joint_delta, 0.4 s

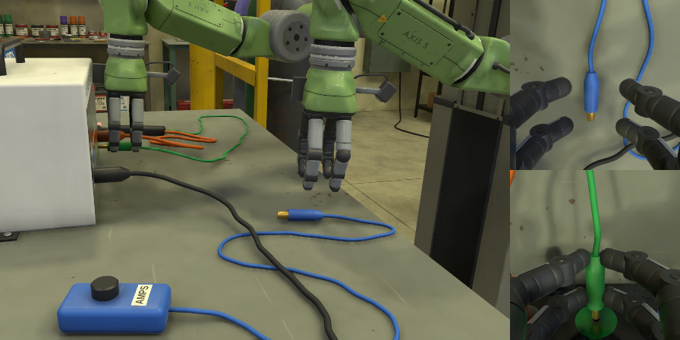R joints -13 15 47 48 130 134 52, 596 -85 65, 7 0 -100, -2 100 0, 5, tips 19 -10 145, 18 11 145, -18 12 146, -18 -13 146. L joints -6 -57 79 95 117 151 20, 336 170 74, 4 0 -100, 25 97 1, 37, tips 19 26 146, 18 -27 146, -18 -26 147, -18 26 147. Torso joints 751. Base. Camera 607 765 293, -27 -91 -31, -96 28 3

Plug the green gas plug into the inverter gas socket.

R502529479483508488505495t500525485i500465478m500462475r500538475 L500500500500500500500499t500499500i500500500m500500500r500500500 B500500500
